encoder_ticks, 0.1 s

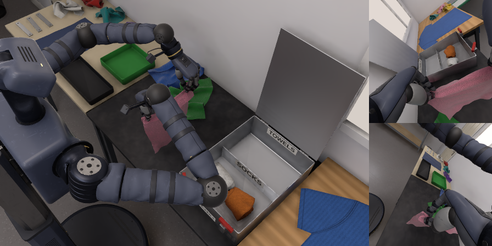R joints 76 48 -58 131 92 -75 6, 379 -72 1112, 0 0 -100, 26 97 0, 1, tips 14 32 125, 21 48 125, 8 49 126, -13 49 122, -28 49 110. L joints 90 14 -78 76 98 -67 -17, 571 -75 1109, -1 0 -100, -22 97 0, 0, tips 11 -40 124, 19 -52 126, 4 -56 126, -13 -47 122, -27 -49 109. Torso joints 737. Base. Camera -37 -738 2062, 41 46 -79, 73 -68 -1
2912,2590,1383,3539,3095,1193,2121,1,14,32,125,21,48,125,8,49,126,-13,49,122,-28,49,110,3078,2209,1163,2909,3160,1290,1857,0,11,-40,124,19,-52,126,4,-56,126,-13,-47,122,-27,-49,109,737,0,0,2048

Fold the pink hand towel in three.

2909,2589,1381,3535,3098,1193,2120,0,19,66,110,19,30,116,5,39,120,-12,47,122,-28,49,110,3076,2205,1163,2894,3160,1290,1845,0,19,-73,108,20,-35,119,5,-44,121,-13,-48,122,-27,-49,109,737,0,0,2048
